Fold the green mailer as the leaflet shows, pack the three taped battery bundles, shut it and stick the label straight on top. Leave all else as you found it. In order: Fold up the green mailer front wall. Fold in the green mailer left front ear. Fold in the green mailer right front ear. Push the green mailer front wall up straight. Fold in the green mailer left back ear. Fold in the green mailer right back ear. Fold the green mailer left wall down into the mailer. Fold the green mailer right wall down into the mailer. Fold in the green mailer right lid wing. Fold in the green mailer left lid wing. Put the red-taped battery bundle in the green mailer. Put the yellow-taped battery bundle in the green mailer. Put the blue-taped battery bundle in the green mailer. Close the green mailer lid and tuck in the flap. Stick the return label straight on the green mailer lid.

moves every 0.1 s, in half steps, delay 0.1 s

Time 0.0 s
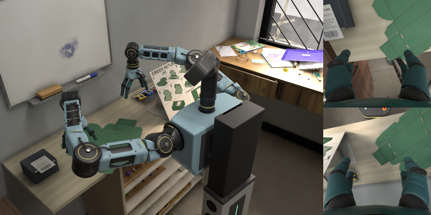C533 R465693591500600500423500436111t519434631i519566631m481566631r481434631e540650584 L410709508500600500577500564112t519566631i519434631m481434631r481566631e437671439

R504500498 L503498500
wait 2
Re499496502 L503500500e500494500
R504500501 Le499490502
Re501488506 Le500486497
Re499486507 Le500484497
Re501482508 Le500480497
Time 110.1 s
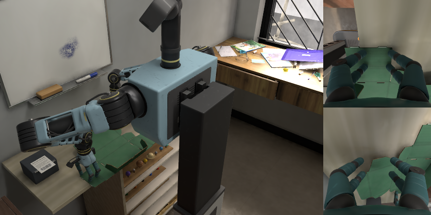C533 R437728585494598482576493435056t519464631i519536631m481536631r481464631e513652584 L417746497500600500425500566045t519530631i519470631m481470631r481530631e399645438

R498552493495500496500 Lt500500501
R501554493494498492500
R505546491489498485500 Lm500498501
R510534488487498484500 Lr500503501
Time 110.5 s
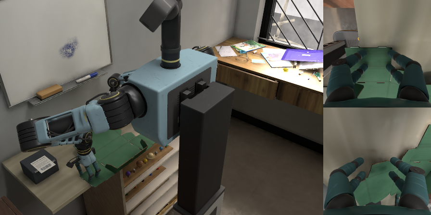C533 R437736585496598480576490435056t519464631i519536631m481536631r481464631e510655581 L417746497500600500425500566045t519530631i519470631m481470631r481530631e399645438

R516520484487498484500 Lr500503500
R517508483491498489500
R516492484494500492500
R514478486
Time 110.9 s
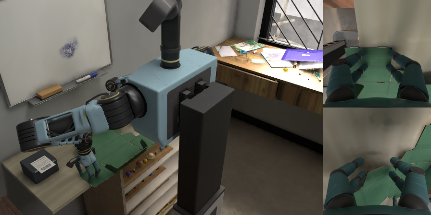C533 R440740582504596473575479438056t519464631i519536631m481536631r481464631e504656575 L417746497500600500425500566045t519530631i519469631m481470631r481530631e399645438

R516466487 Lt500501500r500501500
R517458486502500501500 Lr500499500
R520452483
R524446478503500503500 L501514496500498500500r500498500
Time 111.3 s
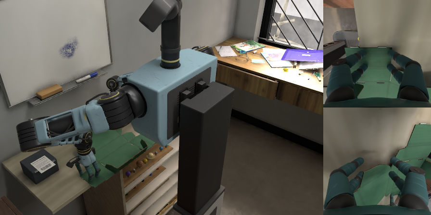C533 R442736580505596473575478437056t519464631i519536631m481536631r481463631e509655580 L417746497500600500425500566045t519530631i519469631m481469631r481532631e399645438

R535440467505500507500r500501500
R549434457508500509500
R563434446508500512500 Lm500499500r500498500
R571440437508502512500 Lr500497500
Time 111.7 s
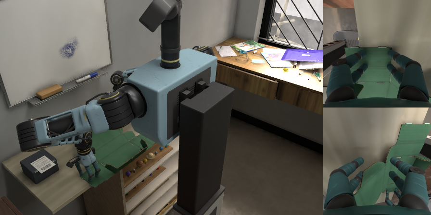C533 R447726576502597476575483437056t519464631i519536631m481536631r481463631e520652587 L417746497500600500425500566045t518530631i519469631m481469631r481532631e399645438

R576452431508502512500r500502499
R580464429508502509500
R583476426505500507500
R583486426503500505500r500503500 Lr500497500
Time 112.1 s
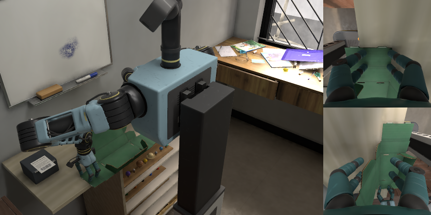C533 R459717566494598482576493435056t519464631i519536631m481536631r481462631e535648592 L417746497500600500425500566045t518530631i519469631m481469631r481531631e399645438

R583498426500498500500r500504500 Lr500497500
R581510427497498495500r500505500
R579522430489498485500
R574530434481498479500 Lm500500501
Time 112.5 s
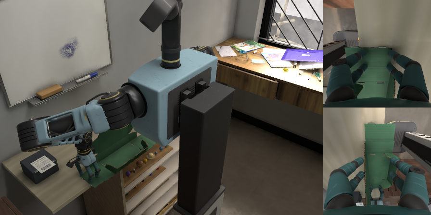C533 R472716554492598484576496435056t519464631i519536631m481536631r481462631e545648593 L417746497500600500425500566045t518530631i519469631m481469631r481531631e399645438

R563536443475496471500 Lr500496500
R551536454473496470500e491514495
R533526470478496476500r500504501
hold
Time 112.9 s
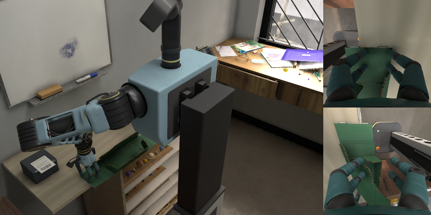C533 R484722544505596473575478438056t519464631i519536631m481536631r481463631e547650591 L417746497500600500425500566045t518530631i519470631m481469631r481530631e399645438

Lm500501500
R503500497500500497500 Li500501500
hold
Lt501501500
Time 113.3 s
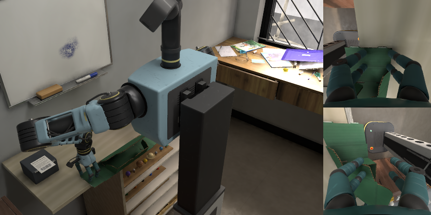C533 R486723543511594467574470440056t519464631i519536631m481536631r481465632e547651591 L417746497500600500425500566045t518530631i519470631m481469631r481530631e399645438

R498500499 Lr500498500
Rr500502499 Lt501501501
Lm500502501
R497498500502500501500r500501499
R484488513511502512500
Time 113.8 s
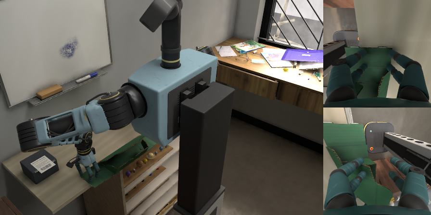C533 R486723543511594468574470439056t519464631i519536631m481536631r481465631e546651591 L417746497500600500425500566045t519531631i519470631m481469631r481530631e399645438

R465474526520502522500 Lr500500501
R444464545525504529500r500499500 Lr500501500
R429462558524502528500 Lr500502500
R417470569517502520500
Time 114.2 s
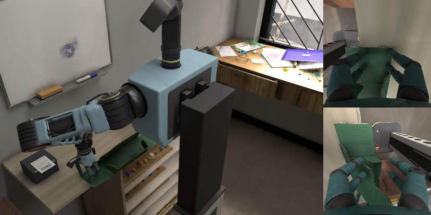C533 R482720546502597476575483437056t519464631i519536631m481536631r481466631e547649592 L417746497500600500425500566045t519531631i519470631m481470631r481528631e399645438

R413476573 Li500499501r500502500
R410478573 Lr500501500
R414472572498500499500r500499500 Lt500499500
R422452565495500496500 Li500499500
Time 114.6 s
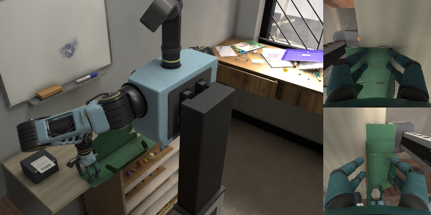C533 R468715558494598483576494435056t519464631i519536631m481536631r481464631e542648593 L417746497500600500425500566045t519531631i519470631m481469631r481530631e399645438

R435434553494500495500
R456442534 Lm500502500
R477466518
hold
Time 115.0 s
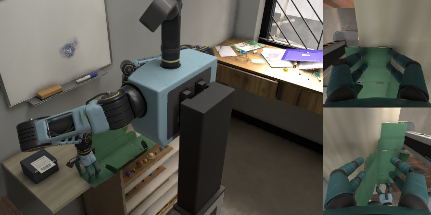C533 R456707568496598480576490435056t519464631i519536631m481536631r481464631e533645593 L417746497500600500425500566045t519531631i519470631m481469631r481530631e399645438

hold
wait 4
R498502499 Lt499499500m500503500
hold
hold
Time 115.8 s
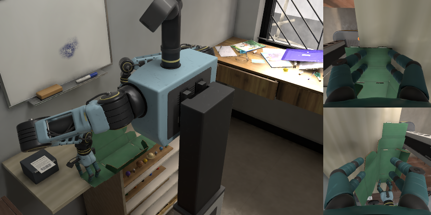C533 R456706569496598480576490435056t519464631i519536631m481536631r481464631e532645593 L417746497500600500424500566045t519531631i519470631m481469631r481530631e399645438

L501514498
hold
Lt500499500i500499501
R501500496501502498500t500496500i500504500m500504500r500496500
R503500481501516498500
R508498462503530497500
R510498448503542497500 Li500499501
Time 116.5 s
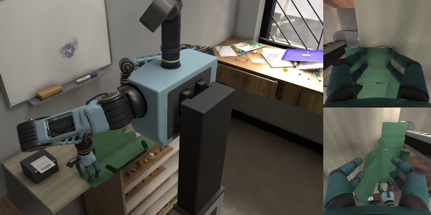C533 R456706567496598481573490432062t519461631i519539631m481539631r481461631e532645593 L417746497500600500424500565045t518531631i519470631m481469631r481530631e399645438

R512500442504548495500e500502500 Lm500504501r500501501
R512500439504550495500
R512500439504550495500
R512500439504548495500
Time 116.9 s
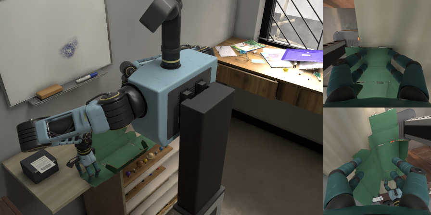C533 R458706558493599485552490415063t519460631i519540631m481540631r481460631e533646593 L417746497500600500424500565045t518531631i519470631m481469631r481530631e399645438

R512500442503548497500 Lm500504500
R512500442503548497500
R512500439501550496500
R510500441502550494500
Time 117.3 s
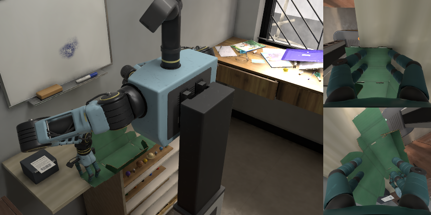C533 R460706549491599489527492404063t519460631i519540631m481540631r481460631e531648592 L417746497500600500424500565045t518531631i519470631m481469631r481530631e399645438

R511502444504550495500 Lt500498501
R508508450504548495500
R507512451503548497500 Li500498500
R503518459503548497500
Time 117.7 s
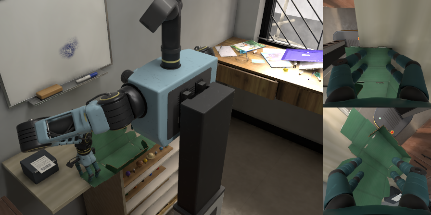C533 R461706540491599493498493400063t519460631i519540631m481540631r481460631e527651590 L417746497500600500424500565044t518530631i519470631m481469631r481530631e399645438

R500524466503550497500 Lt500499500
R498532475504550495500 Lm500505499r500502500
R494540482504550495500
R492548488504550495500
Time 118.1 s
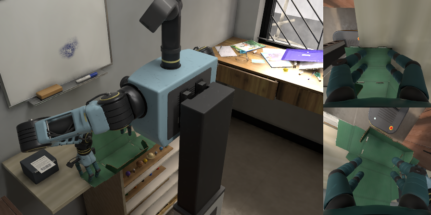C533 R461710534492600498470496405063t519460631i519540631m481540631r481460631e523656586 L417746497500600500424500566045t519530631i519469631m481469631r481530631e399645438

R490556494504548495500 Lt500499500
R484570500503548497500
R481588505504546498500e489532473
R477608512504536498500 Li500499501m500503500
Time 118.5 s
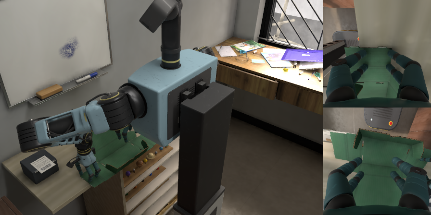C533 R459720534495600501445498417063t519460631i519540631m481540631r481460631e521661582 L417746497499600500424499565045t519530631i519469631m481471631r481530631e399645438

R476620516503526500500
R479614516
R483598514 L503510497m500502501
R488576511 L501488498
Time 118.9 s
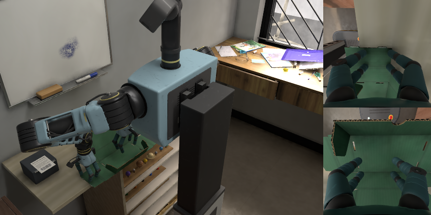C533 R456739536497600503433501426063t519460631i519540631m481540631r481460631e519667577 L417746497500600500424500565045t519530631i519469631m481471631r481530631e399645438

R495556506 L501468498r500503501
R499532504 L501464498r500501500
Lt500501500i500501500m500498500r500499500
R504514501t500500501
